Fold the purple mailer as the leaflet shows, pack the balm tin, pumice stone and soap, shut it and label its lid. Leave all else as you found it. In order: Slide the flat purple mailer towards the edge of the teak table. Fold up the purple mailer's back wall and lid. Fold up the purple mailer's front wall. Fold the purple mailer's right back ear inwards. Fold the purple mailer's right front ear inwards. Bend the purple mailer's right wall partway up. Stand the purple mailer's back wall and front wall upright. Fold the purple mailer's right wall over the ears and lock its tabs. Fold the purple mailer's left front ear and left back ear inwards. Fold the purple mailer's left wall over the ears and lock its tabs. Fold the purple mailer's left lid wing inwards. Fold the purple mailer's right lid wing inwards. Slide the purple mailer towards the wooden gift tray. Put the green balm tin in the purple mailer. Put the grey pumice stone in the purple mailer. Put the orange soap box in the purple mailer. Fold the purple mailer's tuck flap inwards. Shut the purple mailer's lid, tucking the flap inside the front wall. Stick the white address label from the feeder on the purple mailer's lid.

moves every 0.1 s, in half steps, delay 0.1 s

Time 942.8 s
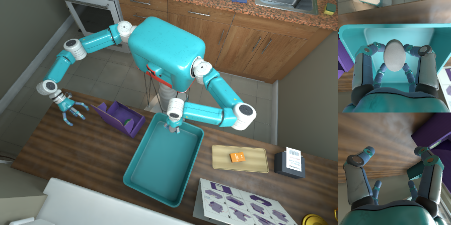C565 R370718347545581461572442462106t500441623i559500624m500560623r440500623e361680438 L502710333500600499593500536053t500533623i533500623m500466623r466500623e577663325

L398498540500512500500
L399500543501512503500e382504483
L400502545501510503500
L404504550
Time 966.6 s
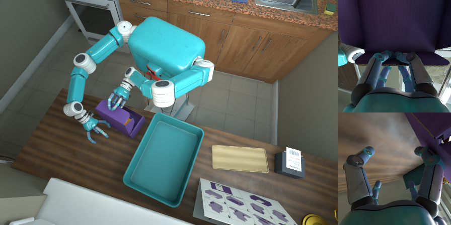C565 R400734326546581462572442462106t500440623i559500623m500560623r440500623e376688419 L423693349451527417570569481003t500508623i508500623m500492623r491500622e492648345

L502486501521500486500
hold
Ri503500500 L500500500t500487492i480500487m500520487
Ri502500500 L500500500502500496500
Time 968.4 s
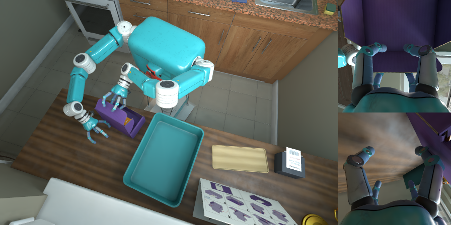C565 R400734326545581462572442462106t500440623i560500623m500560623r440500623e376688419 L424691349454541421576565489074t500541623i539500623m500454621r458500623e496645343

Lm500501502
hold
L503496504
L513488518505500498500m500501500
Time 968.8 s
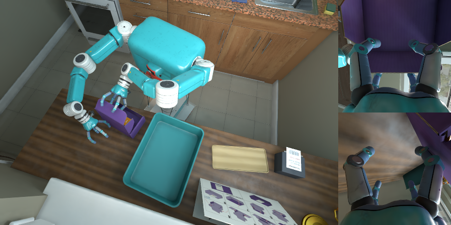C565 R400734326545581462572442462106t500440623i560500623m500560623r440500623e376688419 L424691349454541421576564489081t500546623i546500623m500452623r453500623e496645343

L522480535510500494500
L524474543511500492500
L524470543514500492500e507464516
L516462534520500488500e518450517
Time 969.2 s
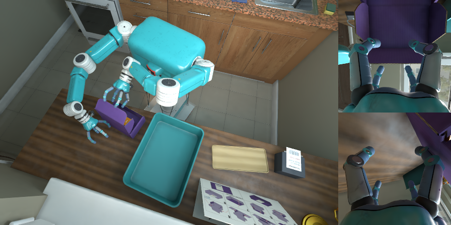C565 R400734326545581462572442462106t500440623i560500623m500560623r440500623e376688419 L428688356456548424578562494080t500546623i546500623m500453623r453500623e497643344

L506450526527500483500e520462509
L495448513531500481500e518478501
L489448503533500482500
L485454494532500483500
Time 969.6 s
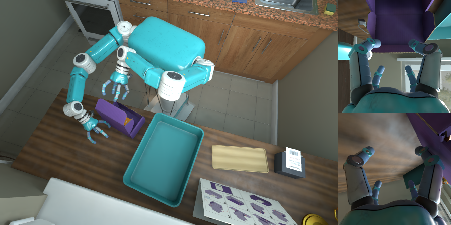C565 R400734326546581462572442462106t500440623i560500623m500560623r440500623e376688419 L428677361464570439586550507080t500546623i546500623m500453623r453500623e501634346

L480464487530500482500
L472482471531500481500
L468496459531500481500
L464510446530500482500
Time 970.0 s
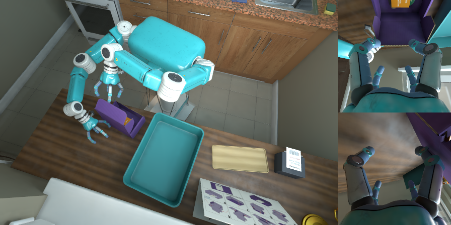C565 R400734326545581462572442462106t500440623i560500623m500560623r440500623e376688419 L424673357474585455592537516080t500546623i546500623m500453623r453500623e500636345

L461518442530500482500
L461520442530500482500
L463520443529500484500
L476514460519500490500
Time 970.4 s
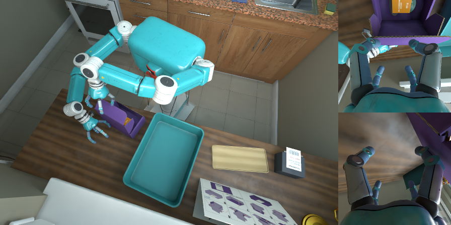C565 R400734326545581462572442462106t500440623i560500623m500560623r440500623e376688419 L414678344488597480596517523080t500546623i546500623m500453623r453500623e491645348

L491504484
hold
hold
R501496503 L506518506503498499500
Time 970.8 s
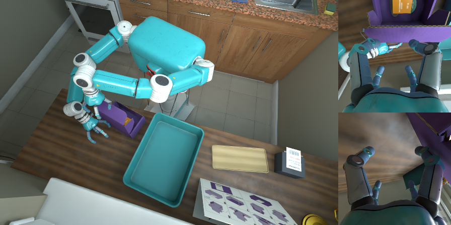C565 R400734326545581462572442462106t500440623i560500623m500560623r440500623e376688419 L413679342489598483596515523080t500546623i546500623m500453623r453500623e489647350

R503496504 L513538514506498497500
L520538527
R503498504 L524528539e522506473
L526526544e522504476
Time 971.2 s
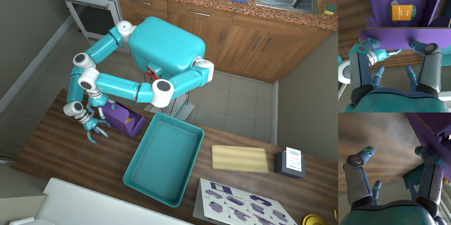C565 R400734326545581462572442462106t500440623i560500623m500560623r440500623e375688419 L416686345491598485596513524080t500546623i546500623m500453623r453500623e490650346

L526528544e518506480
L524534540
L521538537501500498500
L518542533i502500500
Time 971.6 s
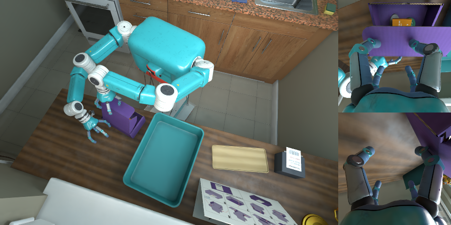C565 R400734327545581462572442462106t500440623i560500623m500560623r440500623e375688419 L422694355491599485596512525080t500546623i545500623m500453623r453500623e495652341

L518544530504500497500
L512550520506500497500
L504554509507500495500i503500500
L500556500504500497500
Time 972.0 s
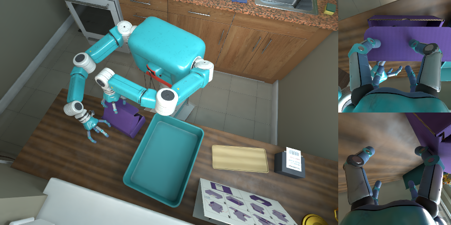C565 R400734327545581462572442462106t500440623i560500623m500560623r440500623e375688419 L424703359493599489596510525080t500546623i546500623m500453623r453500623e495656339

L497552494497500501500i501500501
L497532494495500502500
L497512496
R502498501 Li498500501
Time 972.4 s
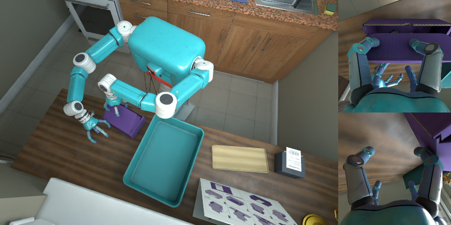C565 R400734327545581462572442462106t500440623i558500624m500560623r440500623e375688419 L424712359493599489596509525082t500548623i549500623m500453623r453500623e495662338

Lt500498500i498500500m500502500r502500500
Ri503500499 L499502497t500493500i491500499m500509499r509500499
L501514498t500488499i484500498m500516498r516500498
Ri504500499 L504526502496500503500t500487499i483500498m500516498r516500498
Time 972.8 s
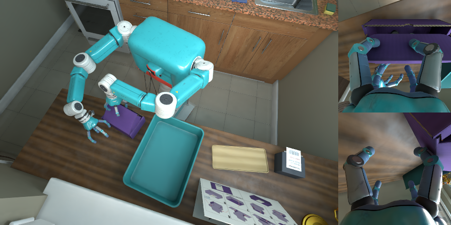C565 R400734327546581462572442462106t500440623i558500624m500560623r440500623e375688419 L424712360493599489596509525076t500546623i547500623m500457623r457500623e494662338

L507532508490500506500t500493499i491500499m500506499r506500499e505504496
Ri505500499 L510534515486500508500t500492499i491500499m500507499r507500499
L511526517495500504500t500495500i495500500m500504500r504500500
L510520515507500495500t500497500i497500500m500503501r503500501
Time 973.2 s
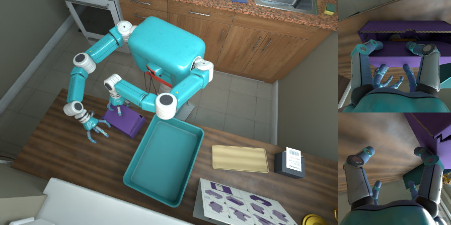C565 R400734326546581462572442462106t500440623i559500623m500560623r440500623e375688419 L425719361488598481596516523064t500540623i540500623m500463622r462500622e495663337

L508518511521500486500t500498500i498500500m500501501r502500501
Ri499500500 L506520510531500481500i498500500m499501501r501500501
L503526506534500480500t500497500i498500500m499501501
Ri498500501 L502532501533500482500t500496499i496500499m499501501r502500501
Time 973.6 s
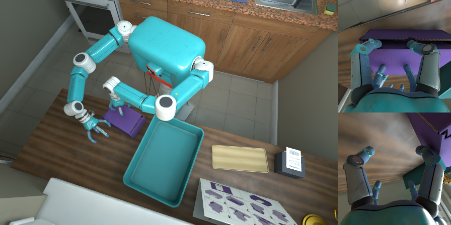C565 R400734327545581462572442462106t500440623i561500623m500560623r440500623e375688419 L427721364496600495597505525070t500544624i545500624m500460622r459500622e495666337

L501524498523500487500m499501501
Lt500504500i502500500m500494501r495500501
Lt500507500i506500500m500490500r491500500
Lm500489500r489500500
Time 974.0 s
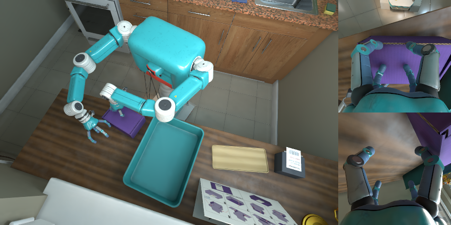C565 R400734327545581462572442462106t500440623i560500624m500560623r440500623e375688419 L427724364503600507597496525070t500543623i543500623m500460623r460500623e494671337

Lm500488500r489500501
Lm500488500r489500501
L500498500500500500500m500489501r489500501
Lm500491501r488500501
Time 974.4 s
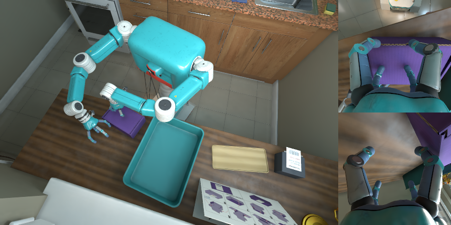C565 R400734327545581462572442462106t500440623i560500624m500560623r440500623e375688419 L427724365503600507597496525082t500546623i546500623m500451623r455500623e494671337

hold
Lr492500500
Lm500499500
Lm500501500r495500500
L499504497501500498500m500502500
L500508496504500497500m500503500r497500501
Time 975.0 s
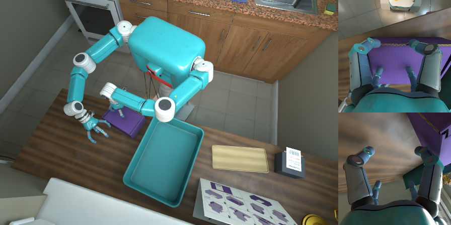C565 R400734327545581462572442462106t500440623i560500624m500560623r440500623e375688419 L427724365503600507597495525085t500546623i546500623m500448623r449500623e494671337

Lm500504500r498500501
Lm500505500r499500501
R500498500 L500510496m500505500r499500501
Lm500505500r499500501
Rt500501500m500498500r502500500 L501508498t500498500i498500500m500503500r499500501
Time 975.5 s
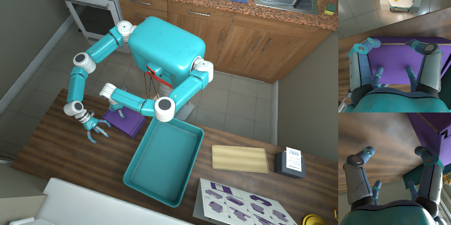C565 R400734327545581462572442462106t500440623i560500624m500560623r440500623e375688419 L427724364504600507597495525082t500546623i546500623m500451623r451500623e494671337

R493480501t500510500i491500500m500490500r510500500 L504476500t500490500i490500500m500510500r509500500
R487456502t500512500i489500500m500488500r512500500 L508434502502498501500t500488500i488500500m500512500r512500500
R485438503i490500500m500488500r512500500 L516416493499490511500t500488500i488500500m500512500
R484436505t500506500i489500500m500488500r512500500 L525434475497480519500t500488500i488500500m500512500r512500500
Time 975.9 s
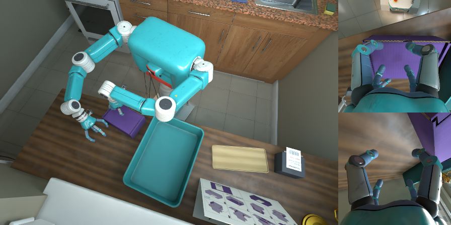C565 R398727327546581462572442462085t500451623i551500624m500549623r451500623e375684420 L429714364501600507596497528060t500535623i536500623m500462623r460500623e496666335

R483440507503504499500i489500500m500488500r512500500 L529462459494474524500t500488500i488500500m500512500r512500500
R481444514505510498500t500504500i489500500m500488500r512500500 L528480454494472524500t500495500i495500500m500512500r512500500
R481454522508514498500t500506500i488500500m500488500r512500500 L527486455494472524500t500496500i495500500m500505500r505500500e567494461
R484466525511516497500t500509500i488500500m500488500r512500500 L527488455494474524500t500498500i496500500m500505500r505500500e570492468
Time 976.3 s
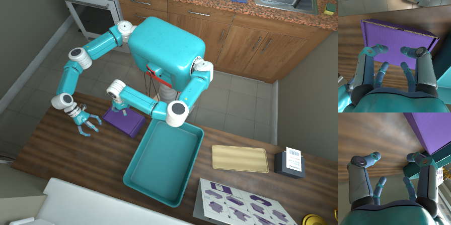C565 R394716329544581462569442457070t500455623i540500624m500538623r462500623e373679421 L433709355485599502589513544040t500526623i527500623m500473623r472500623e507664329

R487476527513516498500t500512500i487500500m500488500r512500500 L527490455493474526500t500495499i492500498m500506498r507500498
R487484527513516498500t500512500i487500499m500488500r512500500 L529492456493472526500t500499500i499500500m500501500r501500500
R487484527510518499500t500512500i486500500m500488500r512500500 L529490456494472524500i499500500m500501500r502500500
R489484528510518499500t500513500i491500500m500495500r506500500e483480523 L528490454494474524500i501500501m500499501
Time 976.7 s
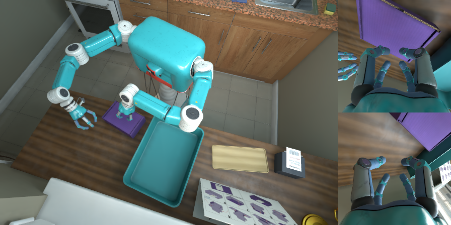C565 R391712334541584464562445444043t500468623i526500623m500524623r476500624e370675425 L439707345467594492574531560033t500523623i523500623m500477622r476500623e521663322

R489484528511518497500t500513500i494500500m500494500r506500500 L527490455494474524500
R488484526513518498500t500506498i491500497m500491497r509500497 L527490455493472526500
R488486526513516498500t500500499i498500500m500499500r502500500 L527490455493472526500
R488486526511516497500t500505498i492500497m500493497r507500497 L527490455494474524500
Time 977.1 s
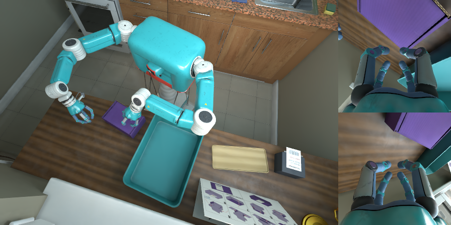C565 R388709340538586466553450431022t500480623i516500623m500516622r485500623e366672430 L444705335453586479553547571034t500524623i523500623m500476623r476500623e535664319

R489486528511518497500t500517493i479500488m500480488r520500488 L526490457494474524500
R489486528513518498500t500527484i467500474m500467475r532500474 L526490457492472523500
R490484526513518498500t500498502i507500503m500506503r493500503 L526492457492472523500
R488484526511518497500 L527492455493472526500
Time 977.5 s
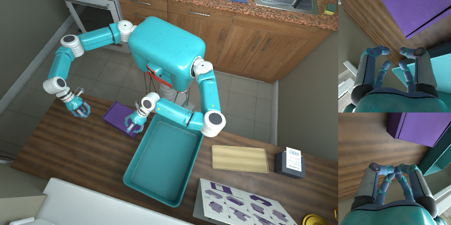C565 R385707345535588469542456421001t500493617i505500617m500507618r495500617e364669433 L449703325444575464529558576034t500524623i523500623m500476623r476500623e546666318

R487486527511516497500t500491505m500510505 L527490455493474526500
R487486527510516499500 L527490455494474524500
R490486526512518500500 L526492457494472524500e533510502
R490486526513518498500 L526492457493472526500e530512503
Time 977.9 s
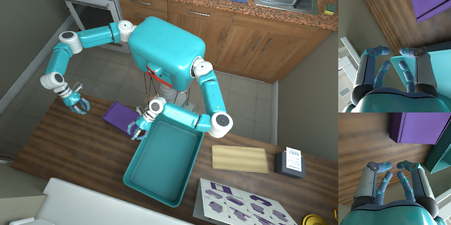C565 R382704351532590472529463412020t500483623i516500623m500516623r484500623e362666438 L455702313440560447498565576034t500524623i523500623m500476623r476500623e556670318

R488484526511518497500 L526490457491474525500
R488486526511516497500 L525492454492472523500
R487486527511516497500 L524490456494472524500
R490486526511518497500 L524490456493474526500
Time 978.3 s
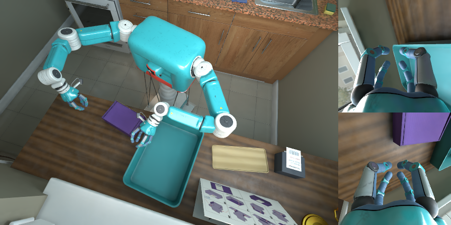C565 R379702357531592476516470406021t500483623i517500623m500517623r483500623e361663442 L461700303443546432471565570034t500524623i523500623m500476623r476500623e561675319

R494488519507512499500 L519492469495482518500
R497492510504504500500 L508496489498492508500
hold
R502498501500500500500
